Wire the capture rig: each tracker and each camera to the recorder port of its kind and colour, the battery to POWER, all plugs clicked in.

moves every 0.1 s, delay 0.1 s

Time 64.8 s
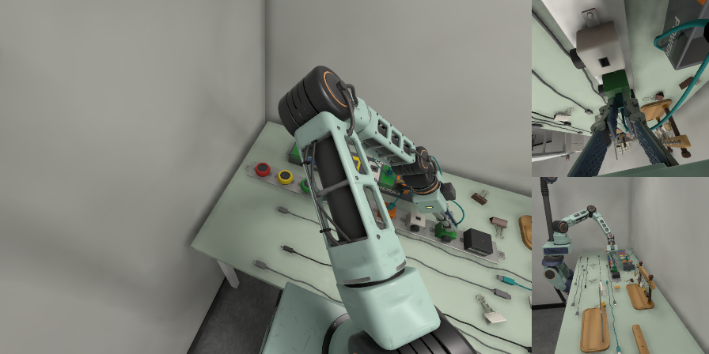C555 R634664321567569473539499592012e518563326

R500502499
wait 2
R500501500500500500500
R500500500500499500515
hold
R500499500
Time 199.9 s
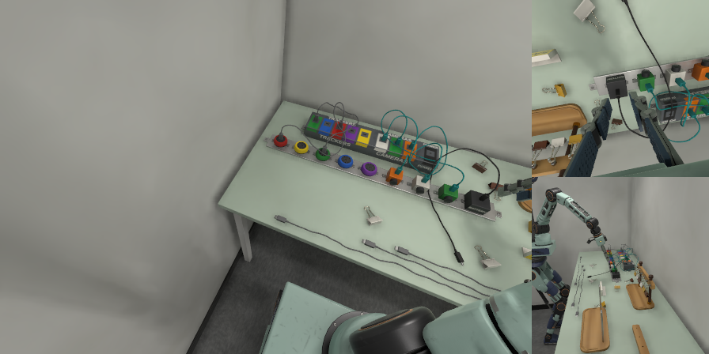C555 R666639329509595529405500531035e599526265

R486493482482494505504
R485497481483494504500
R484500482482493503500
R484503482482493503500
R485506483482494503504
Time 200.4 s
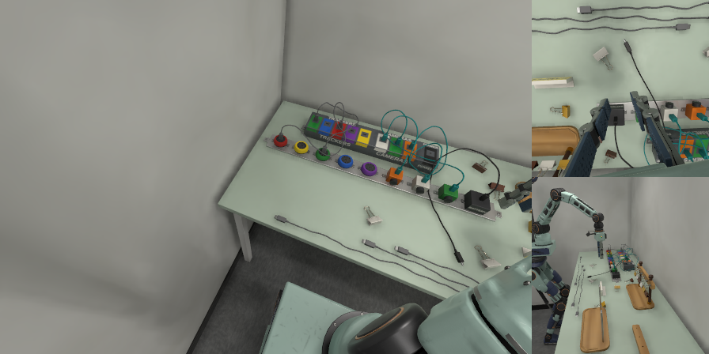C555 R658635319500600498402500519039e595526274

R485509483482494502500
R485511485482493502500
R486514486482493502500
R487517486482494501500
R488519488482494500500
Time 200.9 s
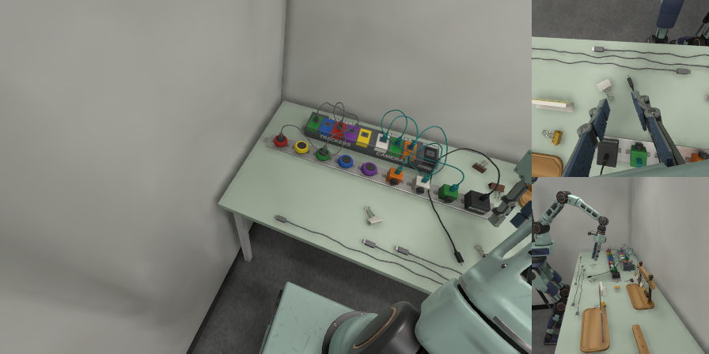C555 R651639311498595468400500508043e594531285

R488520490482494500503
R490523492482493500500
R492524493483493499500
R493526495483494499500
R494527497483494498500
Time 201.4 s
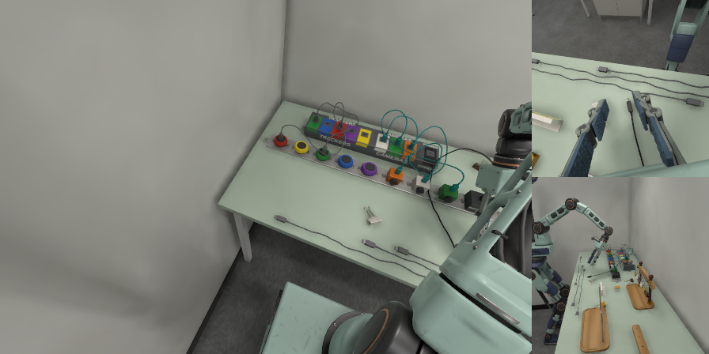C555 R644651305503577437400500495046e592544299

R495528499484494498500
R496527500487494498500
R498520500492496499500
R500512499496499499500
R500506500
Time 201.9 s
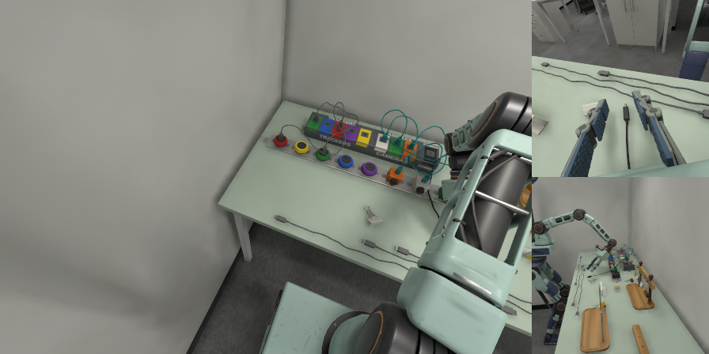C555 R642665304512558420401500485046e590564312

R500502500
hold
hold
R500503500500500501487
R500506500500500501476
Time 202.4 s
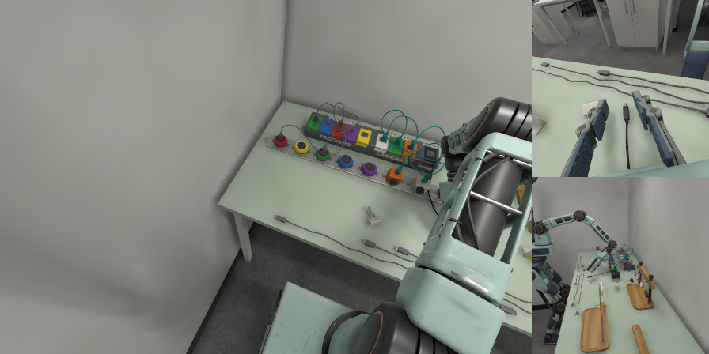C555 R642666305512557419401501485046e590566313

R500510499
R499513499
R499516499
R500517500
R500516500
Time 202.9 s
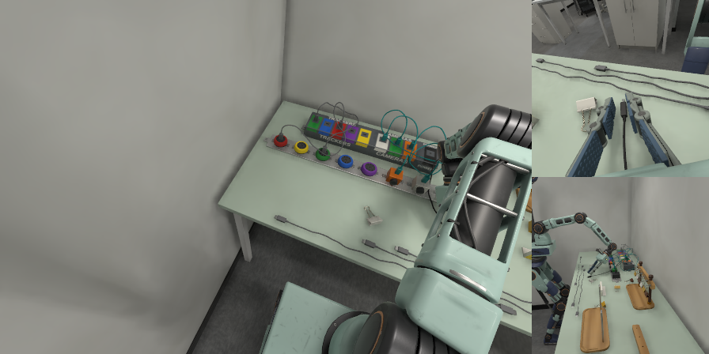C555 R642672304512557419401500485022e591571313

R500513499
R500509499
R500505500
hold
hold
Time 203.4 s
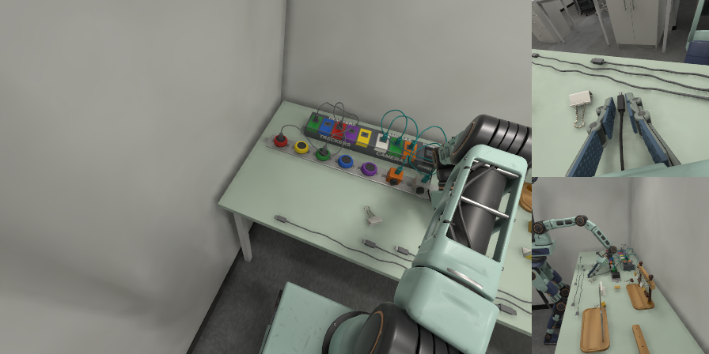C555 R642677304512557419401500485022e592576314

R500503501501499500490
R500503501501499500490
R500503501500500501490
R501502501500500501488
R500502500501500500500
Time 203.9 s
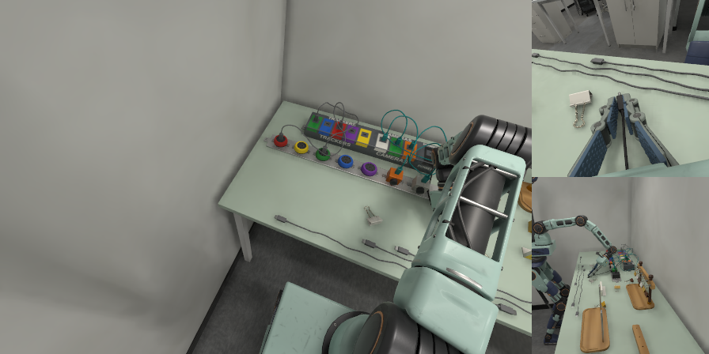C555 R642678304512557419401499485012e592576314

hold
hold
hold
R500497501
R500490501502500501500
R501475501505502501500
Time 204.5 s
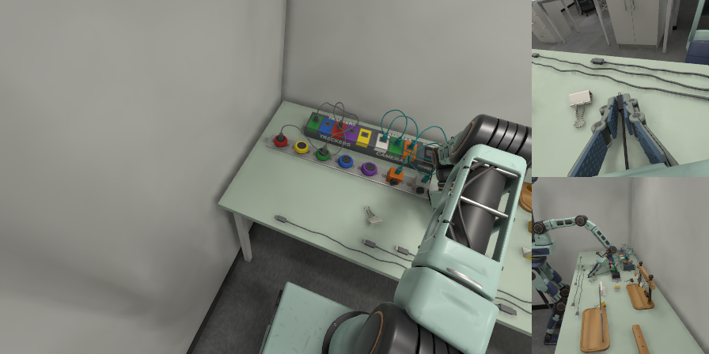C555 R642677304512557419401500485011e592575314

R502461502509504501500
R502452505512505502500e503446476
R503449507514505502500e503447472
R502450511514506502500e500453471
R502450515514506502500
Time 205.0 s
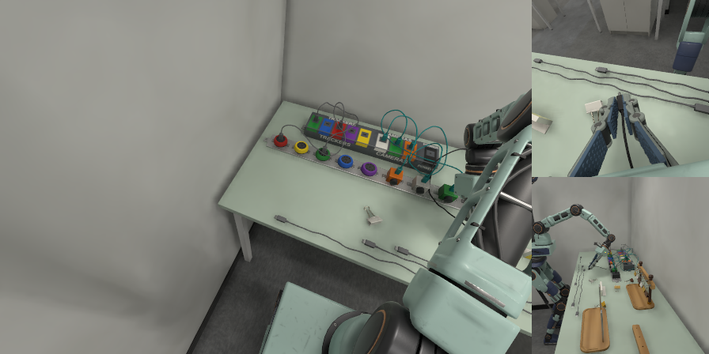C555 R643657306506571430400500491011e592551304

R503451520515506501500
R503454524515506501500
R503456530516506500500
R503461534517506500500
R503467539517507500500
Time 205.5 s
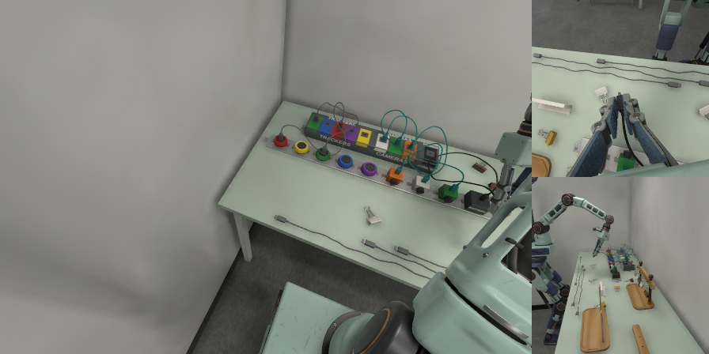C555 R644631318499589453400500502011e590534292

R503473542517507499500
R503479546517506498500
R502485547517506498500
R502493549517506498500
R503501549518507497500
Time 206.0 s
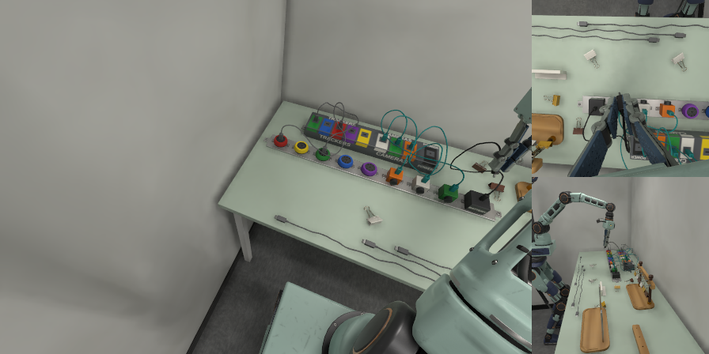C555 R646617341498599484401500514011e590531289

R503508548518507497500
R503513547518506496500
R503520545518506496500
R502526542517507495500
R503533538517507495500
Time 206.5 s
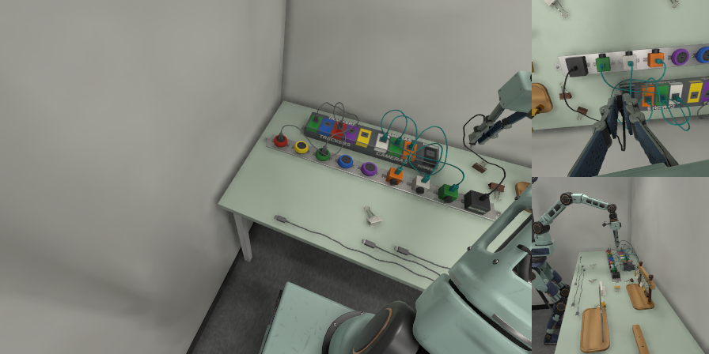C555 R648622367503599515403499526011e590533290

R502538534517506495500
R503542528517506494500
R502545524516506494500
R501542517514506494500
R501537512511505495500
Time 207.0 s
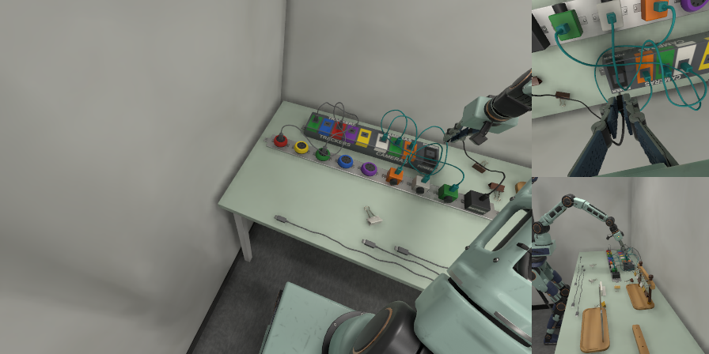C555 R649642384516589542407499537011e593537292

R501529507507503497500
R501523505504501498500
R501514503
R500508501
hold
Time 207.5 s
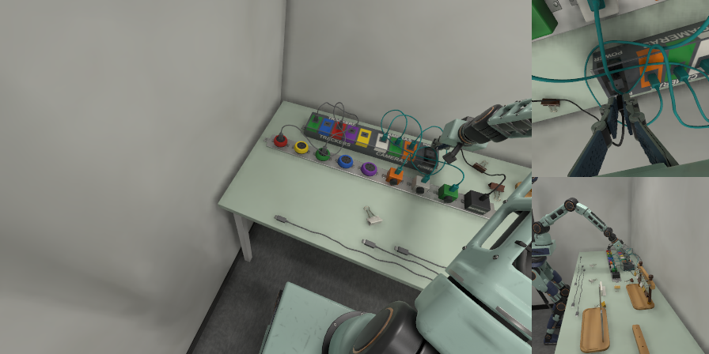C555 R650656389523582552409500541011e596544295

hold
hold
R499502499
R499505497
R500507497
R500507498
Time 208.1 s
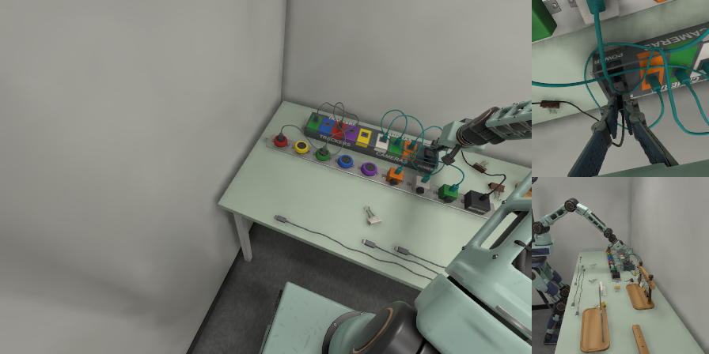C555 R650657388523582552409500541011e597544295

R500507499
R500507499
R500506499
R499506498
hold
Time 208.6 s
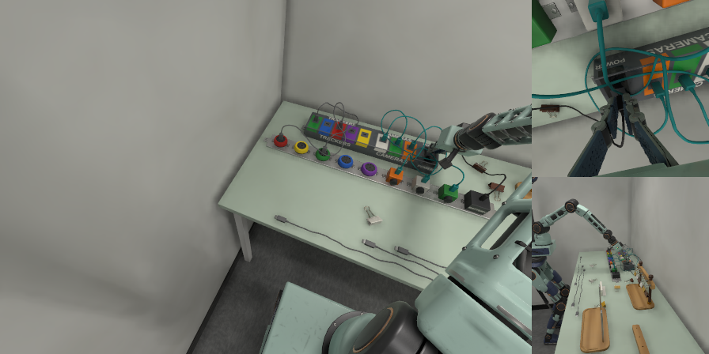C555 R650660388524582552409500541011e598546295

hold
hold
R498507499
R498511498
R497515497497500502500
R496520496496500503500
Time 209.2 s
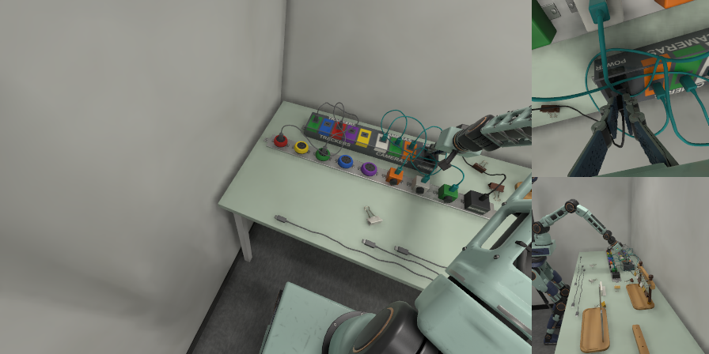C555 R650661388524581553409500541011e599546295

R495523496495500503500
R495521495495500503500
R496517496496500503500
R497512497497500502500
R498507498498500502500
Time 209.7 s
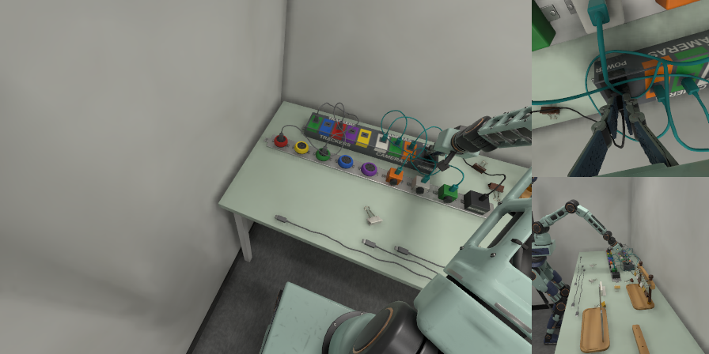C555 R651662388525582552409501542011e599547297

R499504499499500501500
R499503499
hold
hold
R499501500500500501500
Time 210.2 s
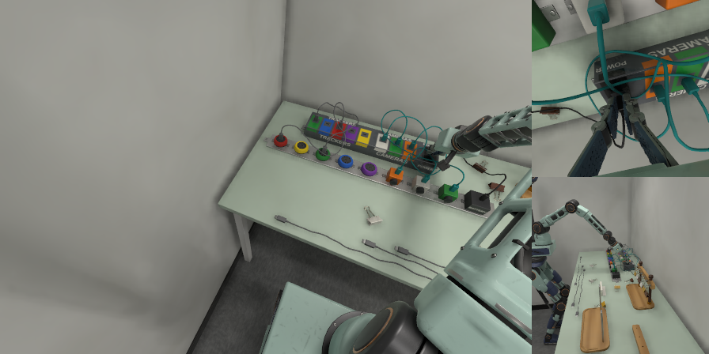C555 R650662388525582552409501542011e598547296

R500500500500500500515
hold
hold
hold
R500499500
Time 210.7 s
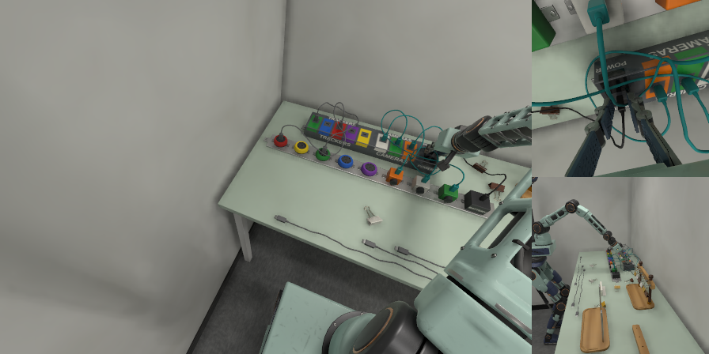C555 R650662388525582552409501542026e598547296

R499497499
R498494497
R497487493
R495480489
R494472487499501501500
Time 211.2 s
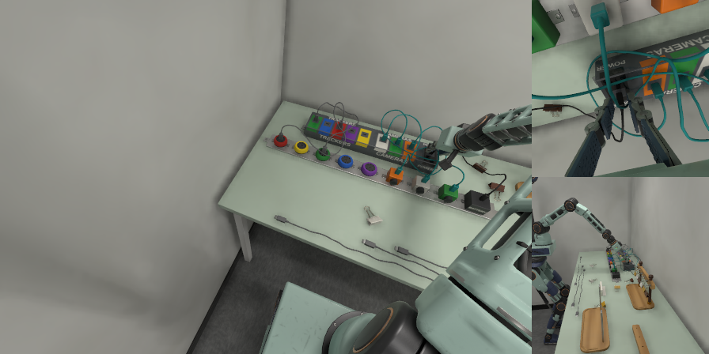C555 R649659386525582552409501542026e597544294

R493469488497503502503
R489470488494507503500
R484474486491510505504
R481478483489512507500
R480484480488514507500
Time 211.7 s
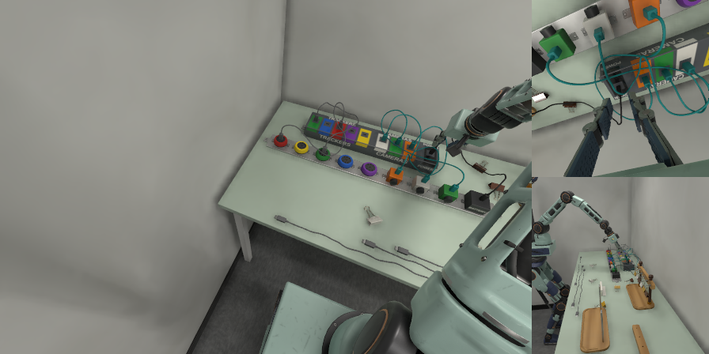C555 R643643378525587542415500552031e585530292

R478488479488514507500
R477490479489513508503
R478492477489514509500
R478494477490514510500
R477496478490513510500
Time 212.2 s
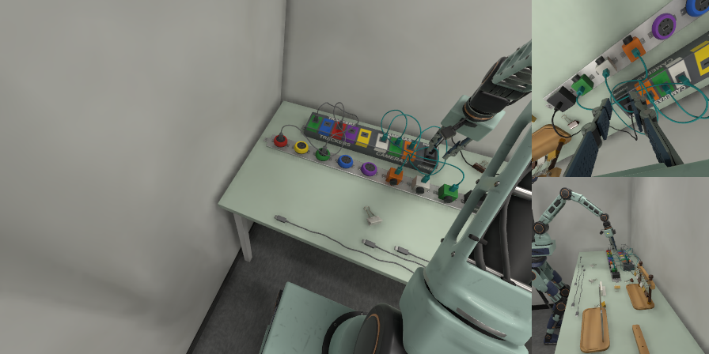C555 R631636367518597518431500572034e571524296

R478497478491513511503
R478498477491514511500
R479499477492513511500
R479500477493513512500
R479501477493513512504
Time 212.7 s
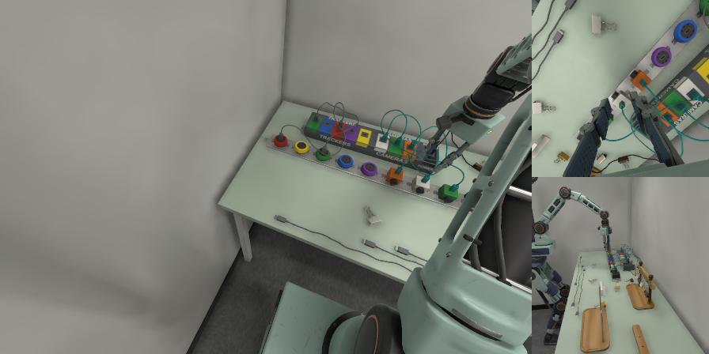C555 R619635355501600501450500587037e568523295

R479502477494513512500
R480503477494513513500
R481503476495513513500
R480504477496513513503
R480505476497514513500
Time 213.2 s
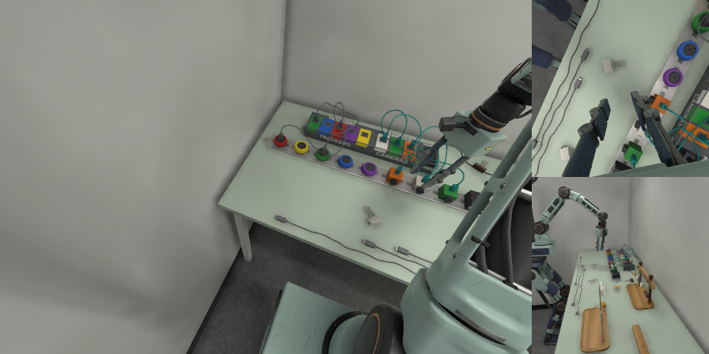C555 R609636343480598494471500596041e571522293

R481507476497513513500
R482508476498513513500
R482509477499513513500
R482510477499513514500
R482512476500513514500
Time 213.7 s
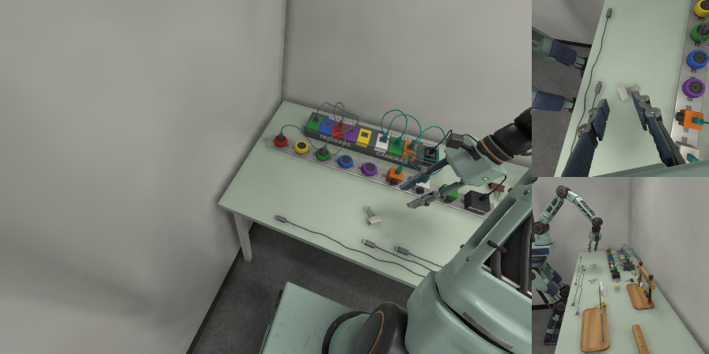C555 R597640329454589500499499600044e576521288

R482514476501513513500
R483516477501513513500
R485519479502513513500
R486521479502513513500
R487524480503513513500
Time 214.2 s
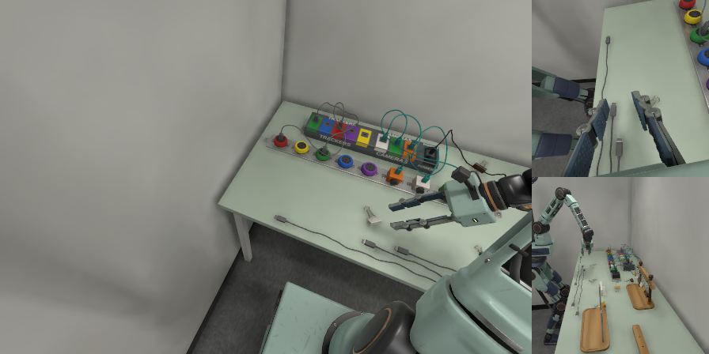C555 R588649317435574516524499597044e586525284

R489527483504513512500
R493529487504512511500
R496528491503510509500
R497522495502506506500
R498513497501503502500
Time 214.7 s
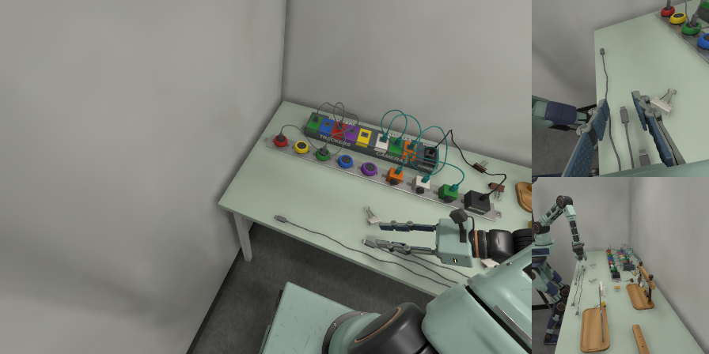C555 R583664310427558536544500590044e604539280

R500505499
hold
R500500500
hold
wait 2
R500503500500500500490
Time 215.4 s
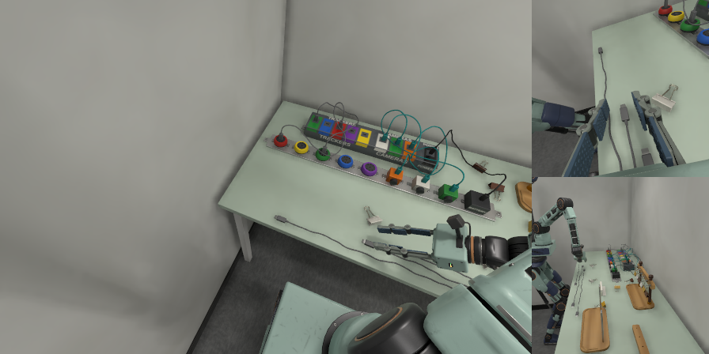C555 R583666309427558537545500589044e607542279

R500506500500500500480
R500511500
R500514500500499500500
R500516500
R499517500
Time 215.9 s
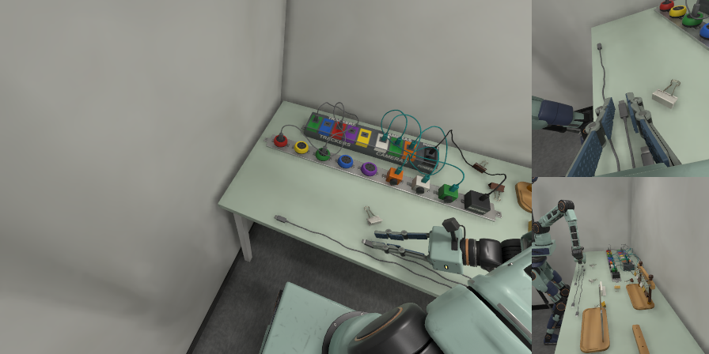C555 R583670309427557537545500589024e609546280

R499516500
R500513501
R500508500
R500505500
hold
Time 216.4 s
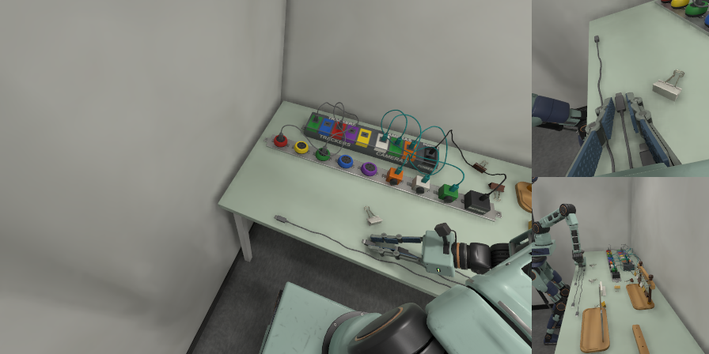C555 R582678309426557536544500590024e612553281

R500502500500500500500
R500502500500500500490
R500502500500500500490
R500502501500500499490
R501501501500500499484
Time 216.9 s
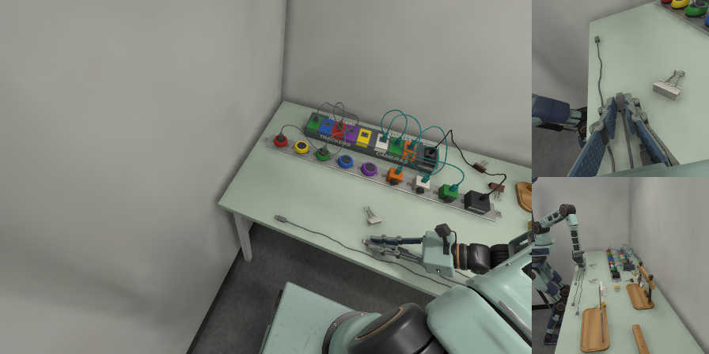C555 R582678309426556536544500590016e612553281

hold
hold
hold
hold
R500497501
R500490502499499498500
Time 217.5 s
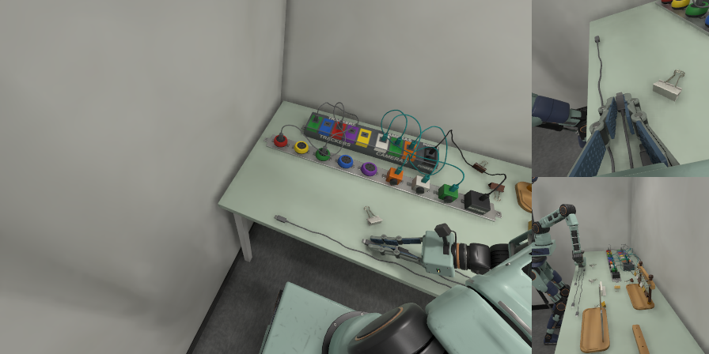C555 R582678309426557536544500590015e612553281

R499476503498495496500
R497464506497492493500
R496457510496489490500
R494455513496487489500
R491456516496486488500
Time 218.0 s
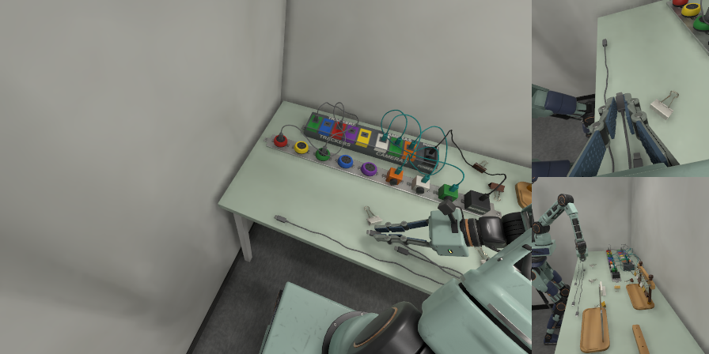C555 R582664312430566526535499594015e599536283

R489458519497486488500
R487460522498487488500
R486462525498487488500
R484465528499486488500
R482468531500486488500
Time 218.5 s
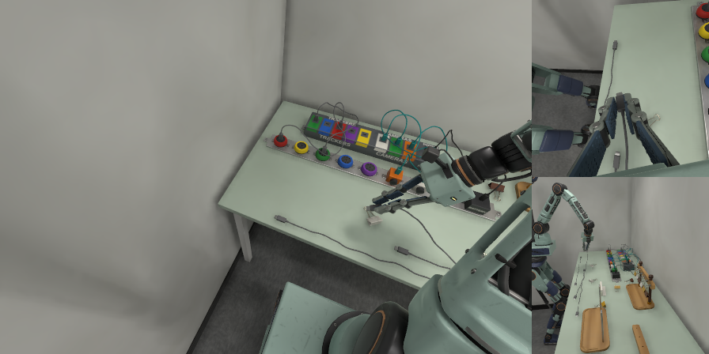C555 R575639325445584504507500600015e572516283

R480471533500487487500
R479476534501487487500
R478479536502487487500
R478482537503487487500
R477486537504487488500
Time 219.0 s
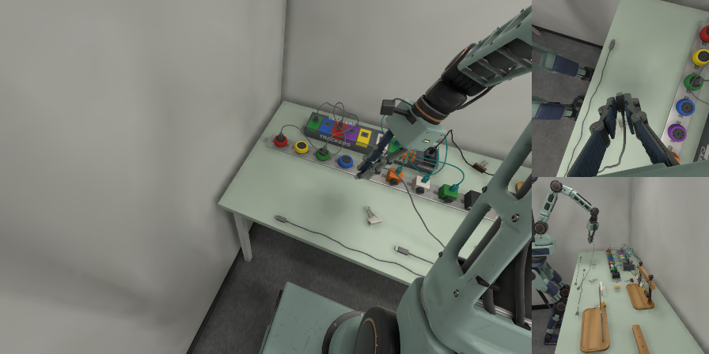C555 R564625343468595494482500598015e556510282

R476490538504487488500
R476494539504486488500
R477498538505486488500
R477501537506487488500
R477504536507487488500
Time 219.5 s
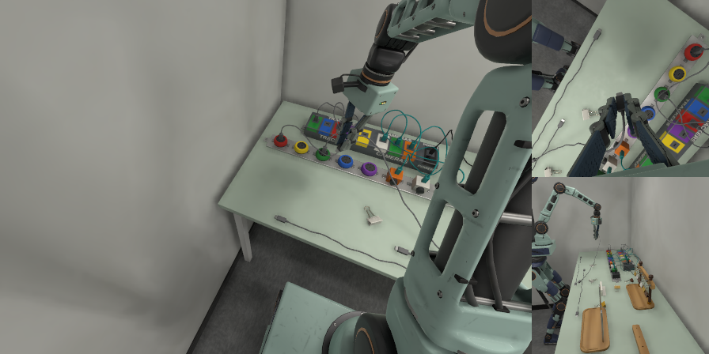C555 R552621364492600496457501591015e545512289

R478508536508487489500
R480512535508487490500
R481515534509486490500
R482518533509486490500
R484522531510487490500
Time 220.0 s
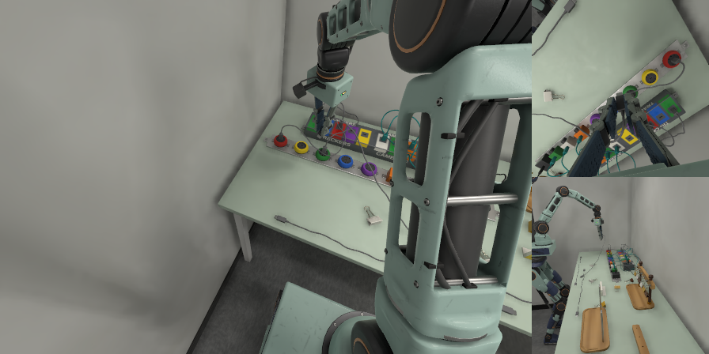C555 R541627384512599510436500577015e535518297

R486526528510487491500
R489529525511486491500
R491531523511487492500
R494534520511487493500
R496537517511487493500
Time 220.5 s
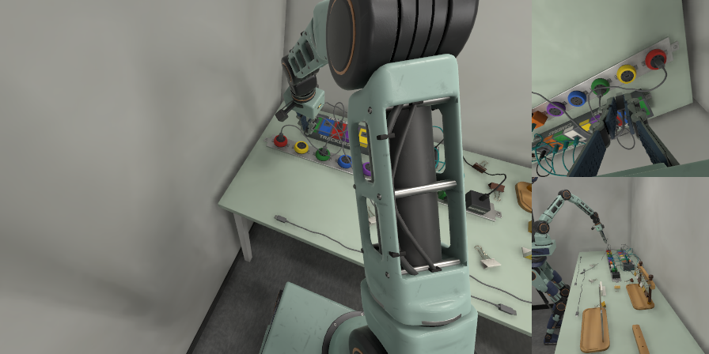C555 R535640397523593530421500561015e525526304

R498536513511488494500
R500534509510489495500
R502528506507492496500
R503521504504496498500
R503514502502498499500
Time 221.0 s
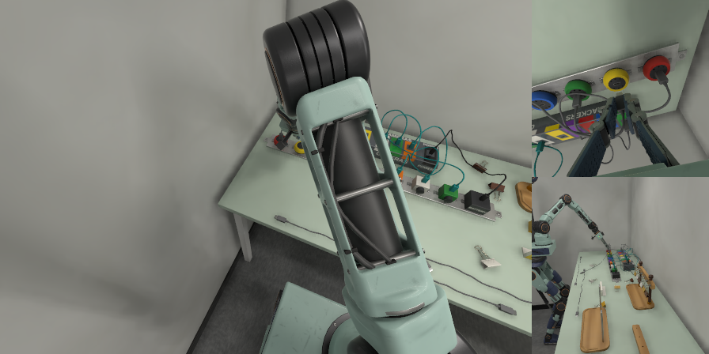C555 R533658404523583550410500543015e511536309

R503508501
hold
hold
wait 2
R499502499
R499505498500501500500
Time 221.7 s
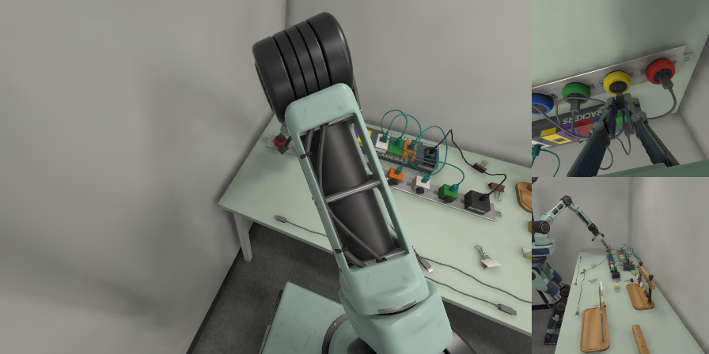C555 R534662405523582552409500541015e508539310

R499506498
R500506499
R500506499
R500506500
R500505499
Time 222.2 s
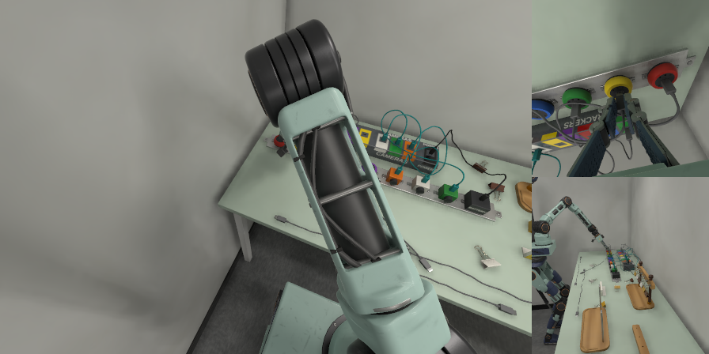C555 R533665404524582552409500542015e506541311

R500506499
hold
hold
R500507499
R501510498
